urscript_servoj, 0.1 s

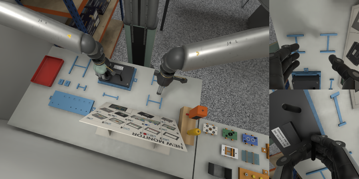R joints 84 17 -132 117 -51 -23 -158, 323 -98 85, 0 1 -100, 95 -32 0, 7, tips 0 -15 144, 23 3 145, 0 11 147, -23 4 145. L joints 85 47 -125 127 -60 -25 -22, 330 226 130, -1 0 -100, 99 -11 -1, 69, tips 0 44 145, 23 -43 147, 0 -43 147, -23 -43 147. Torso joints 924. Base. Camera 621 170 789, -33 -11 -94, -26 96 -2
servoj([1.4674, 0.3013, -2.3024, 2.0370, -0.8933, -0.4101, -2.7553]) # right
rq_move(240) # right
set_thumb([0.000, -0.015, 0.144]) # right
set_index([0.023, 0.003, 0.145]) # right
set_middle([0.000, 0.011, 0.147]) # right
set_ring([-0.023, 0.004, 0.145]) # right
servoj([1.4772, 0.8251, -2.1755, 2.2089, -1.0417, -0.4322, -0.3926]) # left
rq_move(116) # left
set_thumb([0.000, 0.044, 0.145]) # left
set_index([0.023, -0.043, 0.147]) # left
set_middle([0.000, -0.043, 0.147]) # left
set_ring([-0.023, -0.043, 0.147]) # left
set_torso([0.924])
set_base([0.000, 0.000, 0.0000])

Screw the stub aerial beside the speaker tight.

servoj([1.4323, 0.3306, -2.2562, 2.0302, -0.9365, -0.4261, -2.4716]) # right
rq_move(255) # right
set_thumb([0.000, -0.008, 0.142]) # right
set_middle([0.000, 0.002, 0.144]) # right
rq_move(115) # left
set_base([0.000, 0.000, -0.0002])
